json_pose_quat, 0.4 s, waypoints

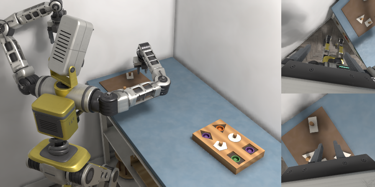R 581 -164 103, 30 20 -93, 55 -84 0, 34. L 281 160 378, 0 0 -100, 0 -100 0, 110. Base. Camera -1077 -863 1214, 75 32 -58, 39 -92 -1
{"right": {"position": [0.581, -0.164, 0.103], "rotation": [0.054, -0.942, -0.282, -0.176], "gripper": 0.034}, "left": {"position": [0.281, 0.160, 0.378], "rotation": [0.000, 1.000, 0.000, 0.000], "gripper": 0.110}, "base": [0.000, 0.000, 0.000]}

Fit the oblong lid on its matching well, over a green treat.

{"right": {"position": [0.631, -0.065, 0.087], "rotation": [0.075, -0.908, -0.374, -0.175]}, "left": {"position": [0.282, 0.160, 0.378]}}
